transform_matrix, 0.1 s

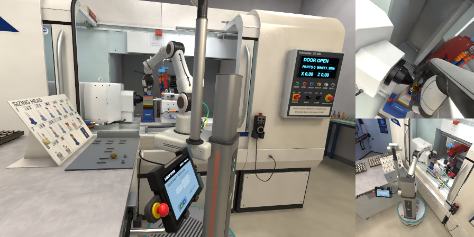R 697 -339 1161, 6 1 -100, 65 -76 3, 9, tips 20 44 155, 28 85 157, 9 63 99, -14 59 88, -30 58 79. Base. Camera -393 911 1273, 49 -85 -20, -86 -51 4
matrix: 0.760 0.648 0.055 0.697 0.648 -0.761 0.007 -0.339 0.047 0.030 -0.998 1.161; gripper: 0.009; thumb: 0.020 0.044 0.155; index: 0.028 0.085 0.157; middle: 0.009 0.063 0.099; ring: -0.014 0.059 0.088; little: -0.030 0.058 0.079
base: 0.000 0.000 0.000

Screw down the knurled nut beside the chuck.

matrix: 0.760 0.648 0.055 0.698 0.648 -0.761 0.007 -0.338 0.047 0.031 -0.998 1.161; gripper: 0.007; thumb: 0.023 0.043 0.155; index: 0.025 0.086 0.157
